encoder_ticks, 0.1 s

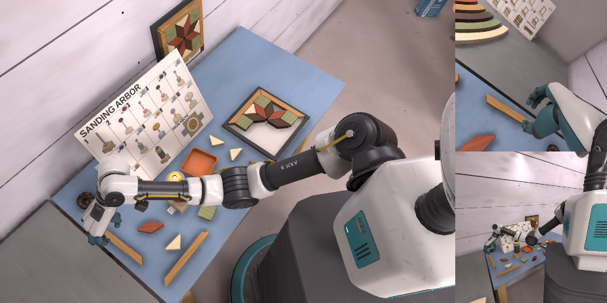R joints 42 5 68 30 -84 -44, 624 -194 104, -1 -1 -100, 70 71 -1, 32, tips 15 24 124, 24 71 125, 6 71 125, -10 40 66, -22 39 60. Torso joints 390. Base. Camera 366 105 1051, -10 -47 -88, -99 17 3
2528,2107,2826,2393,1098,1546,32,15,24,124,24,71,125,6,71,125,-10,40,66,-22,39,60,390,0,0,2048

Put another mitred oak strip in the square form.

2526,2108,2831,2395,1097,1547,32,15,24,124,24,71,125,6,71,125,-10,40,66,-21,39,60,390,5,6,2052
